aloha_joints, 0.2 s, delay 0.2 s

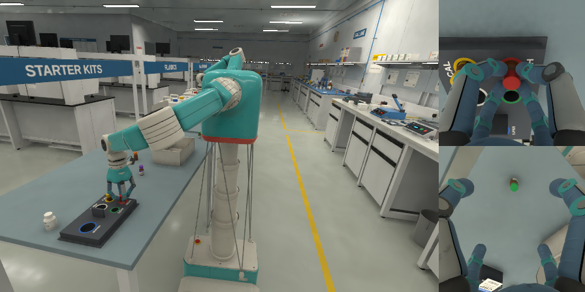R joints 40 125 -61 139 101 -57 -50, 231 -460 217, 0 1 -100, 20 98 1, 102, tips 0 -58 123, 58 0 123, 0 58 123, -58 0 123. L joints 38 76 -61 107 75 -70 80, 378 416 52, -1 0 -100, -77 -64 1, 18, tips 0 15 123, 16 0 123, 0 -16 123, -16 0 123. Torso joints 558. Base. Camera -31 1073 538, 7 -93 -36, -99 -10 4
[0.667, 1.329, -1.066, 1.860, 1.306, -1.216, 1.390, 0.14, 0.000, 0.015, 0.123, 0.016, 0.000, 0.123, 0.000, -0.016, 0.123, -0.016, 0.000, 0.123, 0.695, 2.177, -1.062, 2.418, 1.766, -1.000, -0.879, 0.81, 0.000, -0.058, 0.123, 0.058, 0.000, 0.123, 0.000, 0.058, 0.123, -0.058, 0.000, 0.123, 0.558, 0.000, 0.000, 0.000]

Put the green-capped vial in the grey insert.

[0.707, 1.395, -1.022, 1.926, 1.376, -1.277, 1.395, 0.43, 0.000, 0.034, 0.123, 0.034, 0.000, 0.123, 0.000, -0.034, 0.123, -0.034, 0.000, 0.123, 0.558, 1.944, -1.128, 2.385, 1.427, -0.920, -0.743, 0.61, 0.000, -0.048, 0.123, 0.040, 0.000, 0.123, 0.000, 0.040, 0.123, -0.040, 0.000, 0.123, 0.558, 0.000, 0.000, 0.000]
